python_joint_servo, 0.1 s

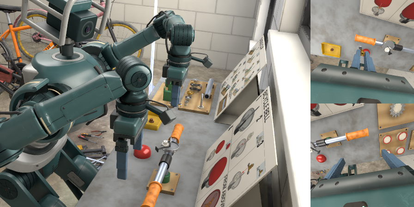R joints 144 71 -112 106 -65 113 -143, 355 -367 184, 0 1 -100, 0 -100 -1, 110. L joints 125 8 -94 82 -55 95 -106, 399 -29 187, 0 0 -100, -1 -100 0, 12. Torso joints 251. Base. Camera 537 -1032 656, -18 88 -43, 97 23 6
right.servo_j([2.512, 1.243, -1.959, 1.850, -1.134, 1.971, -2.499])
right.gripper.move(0.110)
left.servo_j([2.186, 0.146, -1.644, 1.439, -0.967, 1.666, -1.854])
left.gripper.move(0.012)
torso.move(0.251)
base.move(0.000, 0.000, 0.000)

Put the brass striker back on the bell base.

right.servo_j([2.512, 1.244, -1.961, 1.850, -1.138, 1.974, -2.501])
left.servo_j([2.176, -0.007, -1.641, 1.275, -0.971, 1.669, -1.862])
left.gripper.move(0.000)
